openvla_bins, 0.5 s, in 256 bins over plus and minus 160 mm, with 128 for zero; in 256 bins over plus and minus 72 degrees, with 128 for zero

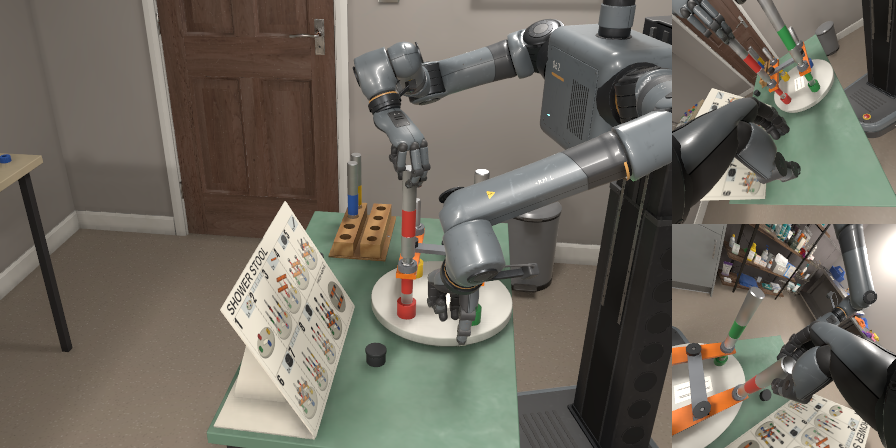R 144 -94 1384, 3 90 44, 48 38 -79, 25, tips 16 26 123, 26 69 125, 6 65 124, -14 42 57. L 199 165 1156, 3 89 46, 16 45 -88, 49, tips 17 -14 124, 26 -79 125, 6 -80 124, -13 -41 67. Base. Camera 916, -3 -89 -46

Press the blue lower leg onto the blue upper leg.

125 84 114 128 128 128 117 129 121 129 129 134 128 128 136 129 128 127 134 128 128 128 128 128 128 129 128 128 128 128 128 128 128 128 128 128 128 128 128 128 128
